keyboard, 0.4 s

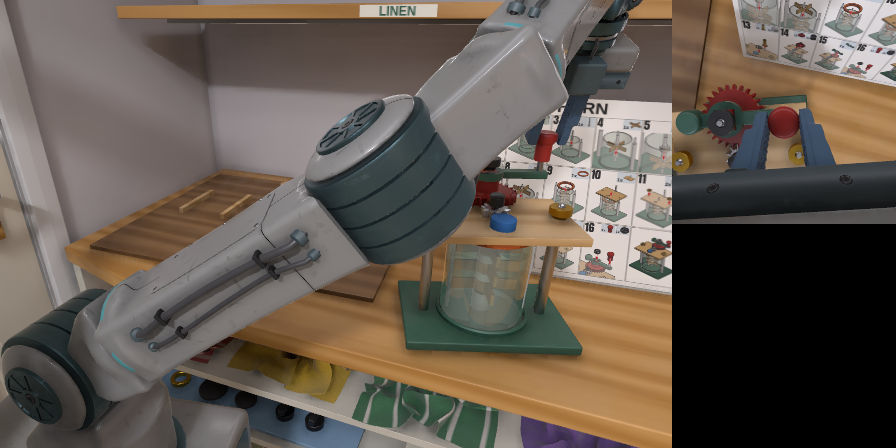R 273 136 577, 1 94 34, 100 0 -4, 26. Base. Camera 390, 0 42 91, 100 0 0

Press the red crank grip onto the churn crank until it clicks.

> f11 x25
